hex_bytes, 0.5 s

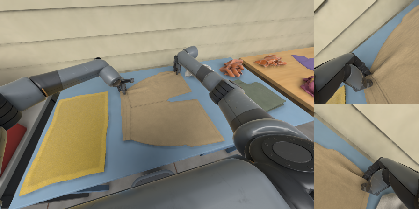R 155 493 728, 0 100 1, -25 -1 97, 9, tips 17 32 124, 24 58 126, 6 57 125, -13 56 121. L -220 492 508, 0 100 1, 25 1 -97, 10, tips 16 -30 124, 24 -56 126, 6 -58 125, -13 -57 121. Base. Head -14 52. Camera 1331, 0 78 62, 100 0 0

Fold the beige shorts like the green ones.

8037BF7F4800800800FFF8057F47F88027C68018007DA8058067BA7F57F88427FD800800800FFF8068138018087FE80380084A811814862802800800800800800
